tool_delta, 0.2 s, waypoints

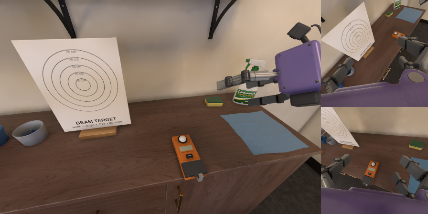R 202 174 323, -51 60 62, 86 36 35, 128. L -318 49 195, 42 65 64, 83 0 -55, 128. Camera 1318, 0 58 82, 100 0 0

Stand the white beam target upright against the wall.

R503499535500499505501 L500500500500500500500
